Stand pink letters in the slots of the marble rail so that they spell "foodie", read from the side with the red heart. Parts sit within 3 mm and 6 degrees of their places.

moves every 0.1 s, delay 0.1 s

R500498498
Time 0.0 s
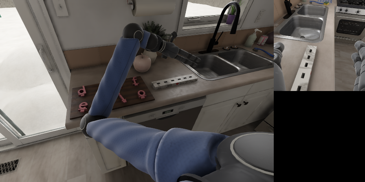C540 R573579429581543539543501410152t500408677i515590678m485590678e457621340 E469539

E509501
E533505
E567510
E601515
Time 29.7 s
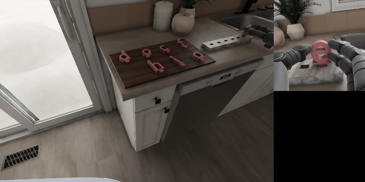C548 R675582455462501593591518537034t500472676i515528678m485528678e688546269 E522547

R499503499
R499501499501500500500
hold
hold
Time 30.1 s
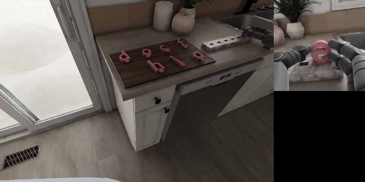C548 R675584454462501593591518537034t500472676i515528678m485528678e688547270 E522547

Rt500506498i500495499m500494498
R499498499t500502500i500498500m500498500
R500498496t500499500i500501500m500501500
R501497491t500498500i500502500m500502500
R502495477498499499500t500497500i500504500m500503500
R498493465496498497500t500496500i500504500m500504500
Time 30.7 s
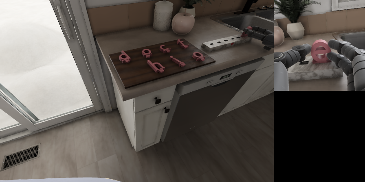C548 R676584452462501593591518537037t500470677i515530678m485530678e690546265 E522547

R480491465492497493500t500495500i500504500m500504500e510477469
R457493473488495489500i500503500
R443494480484493487500m500502500
R440494481483493486500
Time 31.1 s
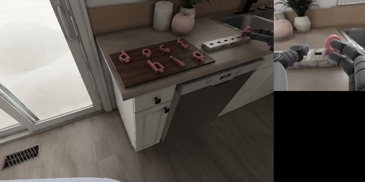C548 R668582440459513590591514539046t500465677i515533678m485533678e693537256 E522547

R440494480483493486500e492459502
R440495480482493486500e488458508
R440495480482493486500e483453515
R440494481482493486500e478450521
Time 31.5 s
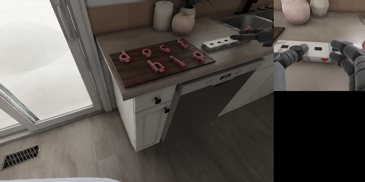C548 R643581431457541580589506545047t500464677i515534678m485534678e690519255 E522547

R439494481482493486500e473449527
R439495481482493486500e468449531
R439495481483493486500e462448535
R439496481483494486500
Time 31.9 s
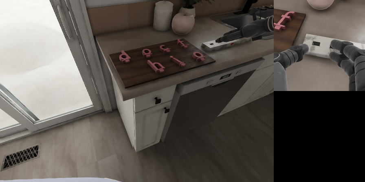C548 R619581423460566563585501552047t500464677i515534678m485534678e680498263 E522547

R438496481482494486500
R438496482482493486500
R438496482483493486500
R437496482483494486500e432458544
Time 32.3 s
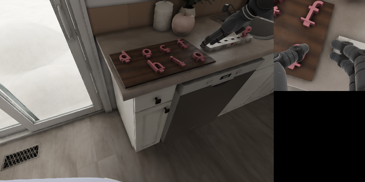C548 R595580414470586542580498560047t500464677i515534678m485534678e661478278 E522547

R439497482483494486500e434471545
R441497483484494487500e443489547
R444500483484494488500e442492545
R444502483484494488500e431487543
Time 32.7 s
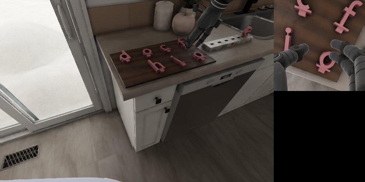C548 R569579404487598517573498568047t500464677i515534678m485534678e631464299 E522547

R452508487487495489500
R465517491491497493500
R481518494495498496500
R494510497
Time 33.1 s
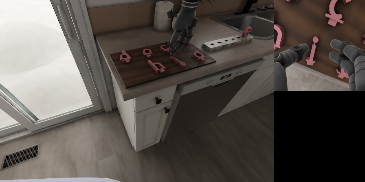C548 R554583399499600502569500573047t500464677i515534678m485534678e614462309 E522547

hold
hold
hold
hold
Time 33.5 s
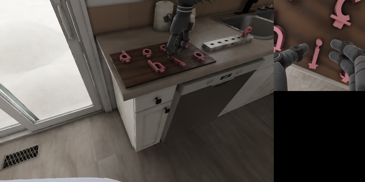C548 R552586399500600500568500573047t500464677i515534678m485534678e611463311 E522547

hold
R499500500
hold
hold
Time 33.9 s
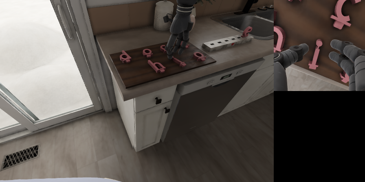C548 R552586399500600500568500573047t500464677i515534678m485534678e611463311 E522547

hold
R498500500t500509500i500492500m500492500
R498502500t500512500i500488500m500488500
R498503499t500512500i500488500m500488500
R499503499t500513500i500488500m500488500
R499503499t500511500i500488500m500488500
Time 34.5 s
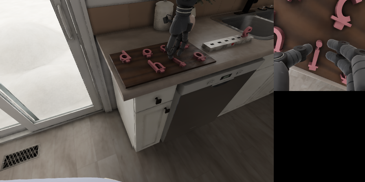C548 R552588399500600500568500573028t500475677i515525678m485525678e611464311 E522547

R499504499500501500500t500503499i500497499m500498499
R498504499t500503500i500497500m500497500
R498504499t500502499i500498499m500499499
R498504499t500507498i500495499m500495499
